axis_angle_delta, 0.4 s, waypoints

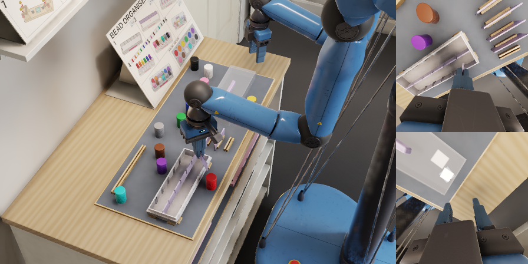R 404 -216 81, 0 0 -100, 70 -71 0, 46. L 406 285 94, 0 0 -100, -68 -73 1, 2. Base. Camera -40 1305 1344, 28 -63 -72, -92 -40 -1

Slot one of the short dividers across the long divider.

right position: 0.1 0.1 0.0
left position: 2.7 8.8 0.0; rotation: -0.01 -0.07 1.00 30.6; gripper: 0.0
base: 0.0 0.0 0.0
